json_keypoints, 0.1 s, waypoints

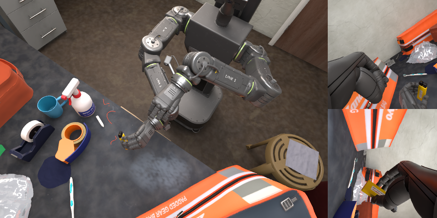R 746 -15 138, 59 -66 -47, 81 47 36, 18, tips 13 17 105, 18 48 106, 3 48 105, -11 48 102, -23 44 92. L 663 30 300, 48 -16 -86, -87 -3 -48, 0, tips 18 -37 68, 14 -40 104, 5 -37 63, -9 -34 56, -19 -32 51. Camera 862 158 819, -41 -19 -89, -56 82 9
{"right": {"points": [675.0, 64.0, 194.1, 730.7, -23.5, 130.9, 761.4, -5.7, 144.8], "thumb": [13.1, 17.1, 105.1], "index": [18.0, 47.8, 106.1], "middle": [3.0, 47.7, 105.5], "ring": [-10.6, 48.3, 102.0], "little": [-23.4, 44.3, 91.6]}, "left": {"points": [605.0, 48.7, 403.7, 654.2, 29.6, 295.4, 671.7, 30.1, 305.1], "thumb": [17.9, -37.2, 67.7], "index": [14.4, -40.4, 104.5], "middle": [5.2, -36.6, 62.6], "ring": [-8.7, -33.9, 55.7], "little": [-19.1, -32.4, 50.6]}}

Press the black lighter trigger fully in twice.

{"right": {"points": [662.6, 76.8, 183.3, 735.4, -15.3, 155.9, 752.2, -1.5, 163.5], "thumb": [13.0, 49.9, 93.8], "index": [16.2, 28.6, 97.2], "middle": [3.8, 38.2, 100.6], "ring": [-9.9, 45.9, 100.5], "little": [-22.6, 43.2, 90.9]}, "left": {"points": [631.4, -20.7, 377.4, 686.4, -16.0, 270.4, 703.4, -16.1, 281.0], "thumb": [18.0, -37.2, 67.3], "index": [14.1, -40.3, 104.4], "middle": [5.0, -36.3, 62.7], "ring": [-8.7, -33.9, 55.6], "little": [-19.0, -32.4, 50.5]}}
